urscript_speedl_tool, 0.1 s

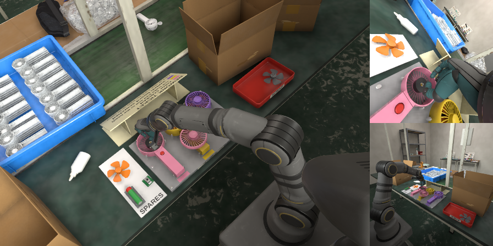R -208 867 535, 0 100 0, -84 0 54, 6, tips 15 26 91, 15 52 91, 6 36 63. Base. Camera 922, -8 83 56, 100 10 0

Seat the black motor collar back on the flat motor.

speedl(in_tool([0.010, 0.005, 0.001, 0.00, 0.00, 0.00]), a=5)
rq_move(237)
set_thumb([0.000, 0.000, 0.000])
set_index([0.000, 0.000, 0.000])
set_middle([0.000, 0.000, 0.000])
set_base([0.000, 0.000, 0.00])
